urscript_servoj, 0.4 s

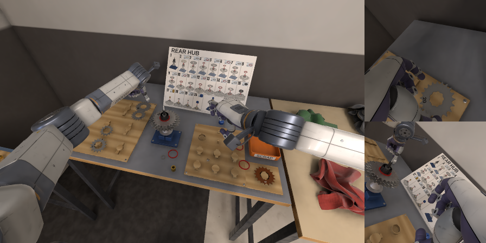R joints 78 42 -86 123 32 -49 58, 529 -4 198, 31 26 -91, 70 59 41, 30, tips 16 15 107, 16 78 108, 6 43 74, -10 40 66, -21 39 59. L joints 65 32 -60 55 30 -73 86, 756 373 73, 18 -12 -98, -51 -86 1, 47, tips 15 -4 123, 15 -89 124, 7 -44 74, -10 -40 66, -21 -39 59. Torso joints 708. Base. Head 13 45. Camera 129 19 596, 68 16 -71, 23 -97 0
servoj([1.3607, 0.7391, -1.4973, 2.1406, 0.5655, -0.8500, 1.0116]) # right
rq_move(175) # right
set_thumb([0.016, 0.015, 0.107]) # right
set_index([0.016, 0.078, 0.108]) # right
set_middle([0.006, 0.043, 0.074]) # right
set_ring([-0.010, 0.040, 0.066]) # right
set_little([-0.021, 0.039, 0.059]) # right
servoj([1.1397, 0.5572, -1.0461, 0.9519, 0.5196, -1.2669, 1.4938]) # left
rq_move(129) # left
set_thumb([0.015, -0.004, 0.123]) # left
set_index([0.015, -0.089, 0.124]) # left
set_middle([0.007, -0.044, 0.074]) # left
set_ring([-0.010, -0.040, 0.066]) # left
set_little([-0.021, -0.039, 0.059]) # left
set_torso([0.708])
set_base([0.000, 0.000, 0.0000])
set_head([0.2288, 0.7921])

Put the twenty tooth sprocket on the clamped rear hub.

servoj([1.3604, 0.7385, -1.4975, 2.1395, 0.5654, -0.8496, 1.0114]) # right
rq_move(173) # right
set_middle([0.006, 0.043, 0.073]) # right
set_ring([-0.010, 0.041, 0.065]) # right
set_little([-0.021, 0.040, 0.059]) # right
servoj([1.1120, 0.5165, -1.0470, 0.8405, 0.4997, -1.1775, 1.4812]) # left
rq_move(130) # left
set_thumb([0.014, -0.004, 0.123]) # left
set_index([0.015, -0.090, 0.124]) # left
set_base([0.000, 0.000, 0.0001])
